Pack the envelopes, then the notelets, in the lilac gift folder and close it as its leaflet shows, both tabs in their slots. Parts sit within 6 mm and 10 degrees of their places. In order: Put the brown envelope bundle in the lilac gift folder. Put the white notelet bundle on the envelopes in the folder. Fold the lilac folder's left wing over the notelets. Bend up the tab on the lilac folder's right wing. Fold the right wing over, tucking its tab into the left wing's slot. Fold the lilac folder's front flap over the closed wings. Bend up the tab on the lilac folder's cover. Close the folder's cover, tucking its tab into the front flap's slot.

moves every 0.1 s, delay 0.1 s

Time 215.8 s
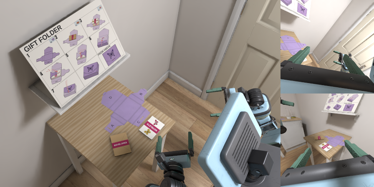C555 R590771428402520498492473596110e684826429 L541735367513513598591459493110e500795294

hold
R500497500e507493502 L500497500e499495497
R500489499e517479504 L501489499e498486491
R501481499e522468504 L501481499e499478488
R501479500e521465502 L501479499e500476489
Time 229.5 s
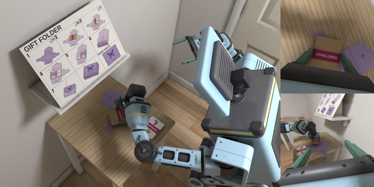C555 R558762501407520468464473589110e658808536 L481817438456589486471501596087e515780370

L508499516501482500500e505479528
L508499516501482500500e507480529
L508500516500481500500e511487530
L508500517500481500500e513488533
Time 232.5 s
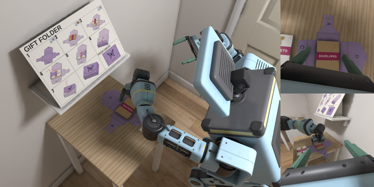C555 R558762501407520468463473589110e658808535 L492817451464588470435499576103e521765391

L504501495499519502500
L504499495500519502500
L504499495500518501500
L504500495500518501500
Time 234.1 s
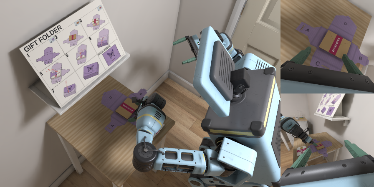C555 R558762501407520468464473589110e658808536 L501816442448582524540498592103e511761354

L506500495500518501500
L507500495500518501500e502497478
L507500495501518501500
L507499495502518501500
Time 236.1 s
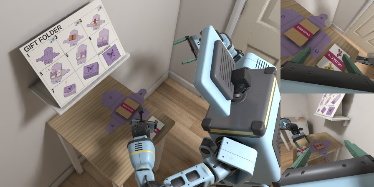C555 R558762501407520468464473589110e659807535 L518816428518574565597497476103e518764317

L508501493502519501500e499506501
L508501493502518500500e498504503
L508501494502519500500
L508503495502518501500
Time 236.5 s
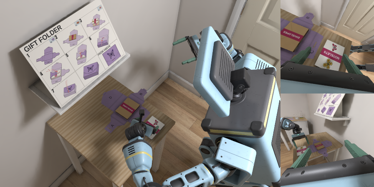C555 R558762501407520468463473589110e658808536 L521816425536572560587498450103e518767317

L510513498501512501500
L510520501500506500500
L507515502
hold
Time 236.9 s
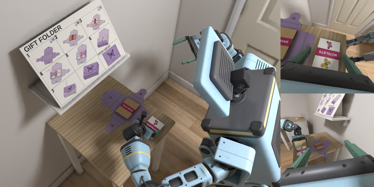C555 R558762501407520468464473589110e658808536 L525821423546571553576500435103e517771320

hold
hold
hold
L503504502
L505507503
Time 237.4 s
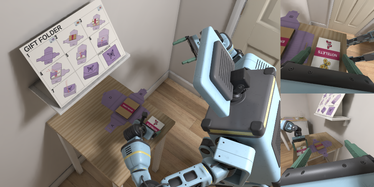C555 R558762501407520468464473589110e658808536 L526822424546571553575500434103e517771320

L506508503501500500500
L504506502
L502504501
L500501501
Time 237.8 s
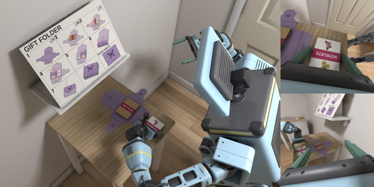C555 R558762501407520468464473589110e658808536 L528825425546570554575500434103e517773320

hold
L500500500500500500496
L500500500
L500500500500500500496
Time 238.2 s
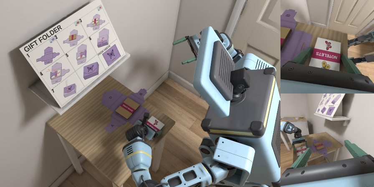C555 R558762501407520468464473589110e658808536 L528825425546570554575500434099e517773321

hold
L500500500500500500496
hold
L500500500500500500496
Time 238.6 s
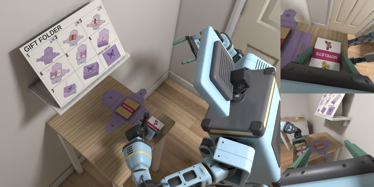C555 R558762501407520468464473589110e658808536 L528825425546570554575500434091e517773321

hold
L500500500500500500496
hold
L500499500
L500496500
L498490501
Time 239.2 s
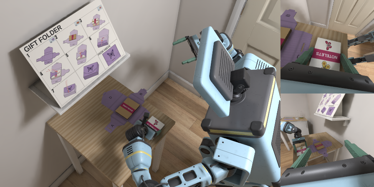C555 R558762501407520468464473589110e658808536 L528825425546570554575500434087e517773321

L491479507
L483470515e493486515
L473478525500499500500e489489528
L463492532500498500500
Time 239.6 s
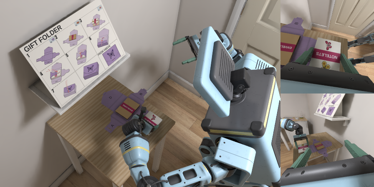C555 R558762501407520468464473589110e658808536 L523816430546571554576500435087e516770324

L459500535500497500500
L459500536500497501500
L459500536500497501500
L461502534
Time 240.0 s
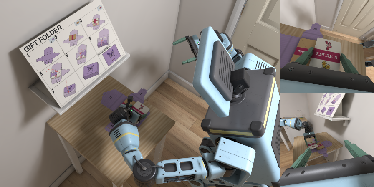C555 R558762501407520468464473589110e658808536 L506815446544571555578500437087e512770341

L470510526500498500500
L480517516500498501500
L490513507
L497504502
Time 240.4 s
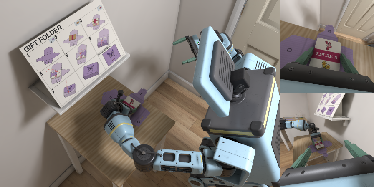C555 R558762501407520468464473589110e658808536 L495819456543571556579500439087e512773359

hold
L500501500
hold
hold
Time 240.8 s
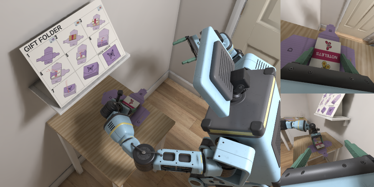C555 R558762501407520468464473589110e658808536 L495820456543571556579501439087e512774360

hold
L500505501500500500490
L499509502e501501504
L499508501
L500503500500500500516
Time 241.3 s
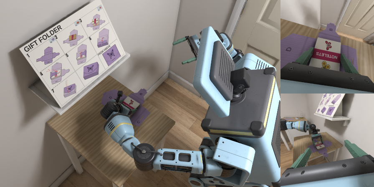C555 R558762501407520468464473589110e658808536 L494822457543571556579501439087e512775361

L501501500
hold
hold
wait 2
L500493500
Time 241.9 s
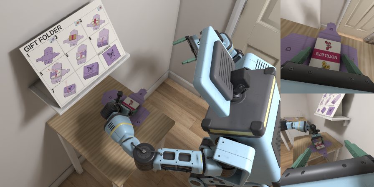C555 R558762501407520468464473589110e658808535 L494823457543571556579500439103e512775361

L500485500
L500481500
L500482500
L500489500
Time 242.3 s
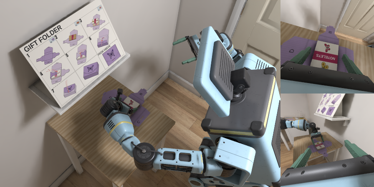C555 R558762501407520468464473589110e658808535 L495817457543571556579501439103e512772360

hold
L500500500
hold
L500500500
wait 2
B500500504
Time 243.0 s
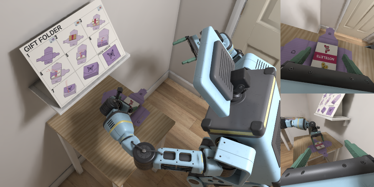C555 R558762501407520468464473589110e658808535 L494815457543571556579501439103e512771360

B499501514
B497502529
B495503544
B494503555
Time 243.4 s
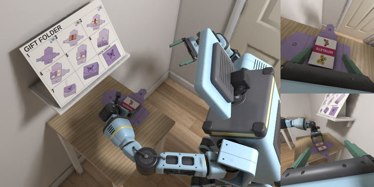C555 R553762495409520463458473587110e653808536 L492815447539571559583500444103e514771354

B493503564
B493504570
B493504572
B493504568
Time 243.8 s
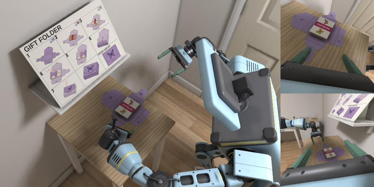C555 R538762474419520445442473577110e629808533 L487815414527571565592501462103e527771329

B493503562
B494503554
B496502543
B498501529
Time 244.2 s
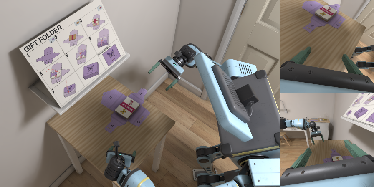C555 R528762452430520432429473565110e606808526 L489815384515571569598501479103e544771306

B499501513
hold
hold
hold
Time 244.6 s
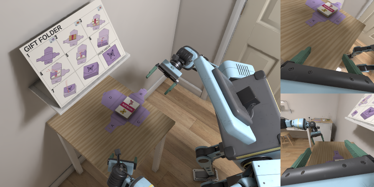C555 R526762447432520429427473562110e599808524 L490815378512571570598501482103e550771300

hold
hold
R492506509497507496496 L492500509500492500493
R483512519495514493492 L484500517500484501485
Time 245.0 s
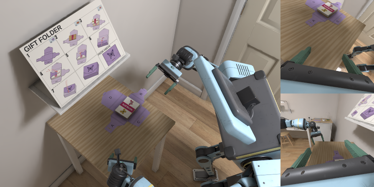C555 R526762448432520430427473563109e600808524 L490815379511571570599500484103e550771301

R480514523494516492500 L481500521500481501500
R480513523494516492495 L481500520500481501493
R481514522494517491500 L481500520500481501500
R481515522494517491496 L481500519500481501492
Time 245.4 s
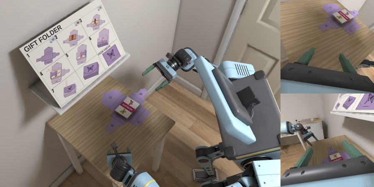C555 R518768458419523446442488581097e602811523 L482815388491571570599502512081e549769303

R482515522494517491500 L481500519500481501500
R482515522494517491496 L482500519500482501493
R484516520494516492500 L482500519500482501500
R486517518494516492496 L481500519500481501492
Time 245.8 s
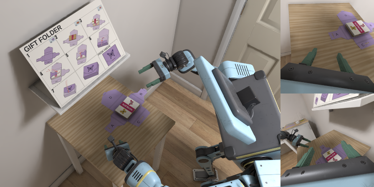C555 R510775467411530465464503593089e601813521 L474815397471571564592503539066e547765309

R488519516494517491500 L482499519499481501500
R490520514495517491495 L483499518499481501493
R491522513498517491500 L483500518500481501500e497476539
R493523512501516491496 L484502517500482500495
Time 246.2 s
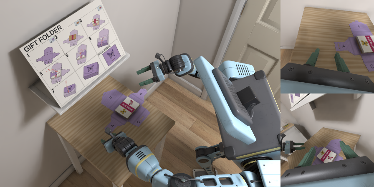C555 R506782473409538482486513598080e598815517 L468815404455571554580505560051e545757321

R495524510502516491500 L485506515500483500500
R497526507503517490495 L487510513500486501500
R499527505504517490500e485499491 L493509507500492501500e500506518
R501527503504516490496e487492498 L498503502e500505504
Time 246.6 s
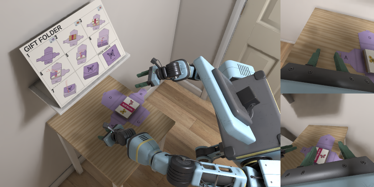C555 R504794478415553509516510598071e592817514 L461819411442571540562506579046e545752338

R503528501504516490500e486491499 Le500501499
R504530501503516490495e484488500
R504530501503516490500e481482503
R504529501503516490496e480480502
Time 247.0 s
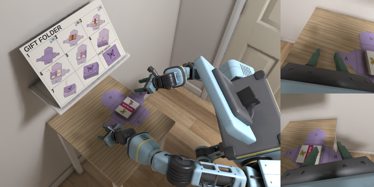C555 R505807479429563531541501591062e586813513 L461819411441571540561506579046e545754339

R505529500503516490500e479485495
R505527500503515490500e481489492
R503517500502509494500e488493495 L500501500
R501505500501503498500
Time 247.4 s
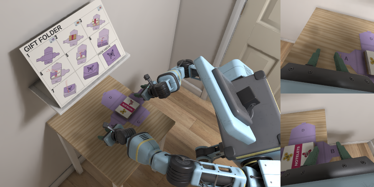C555 R507819479447570548560490579058e578806513 L461819411441571540561506579046e545754339

hold
hold
hold
hold
R500509498e501498502 L499510501
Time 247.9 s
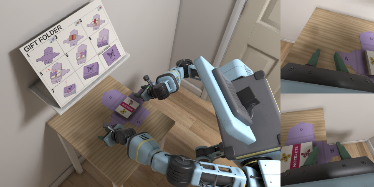C555 R507819479448570549561489579058e577806512 L461819411441571540561506579046e545754339

R500518496e501496504 L498520502
R499517498e501496504 L498520502
R500511500499500499500e501496504 L499512500
R501508500e501496503
